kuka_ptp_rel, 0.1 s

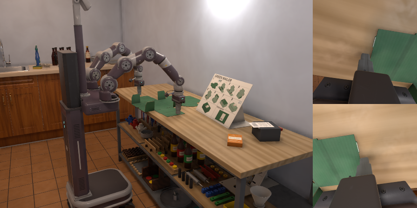R joints 16 42 14 83 2 41 -17, 508 -313 29, 0 2 -100, -1 -100 -2, 0. L joints 15 41 15 84 1 40 -16, 506 306 28, 1 -1 -100, 0 -100 1, 0. Torso joints 633. Base. Camera -478 -1796 602, 46 84 -28, 88 -48 -1

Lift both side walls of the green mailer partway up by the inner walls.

R: PTP_REL {A1 -0.13, A2 0.26, A3 0.25, A4 -0.03, A5 0.01, A6 -0.48, A7 0.12}
R: GRIP(0.7)
L: PTP_REL {A1 -0.23, A2 0.34, A3 0.22, A4 -0.11, A5 -0.01, A6 -0.46, A7 0.24}
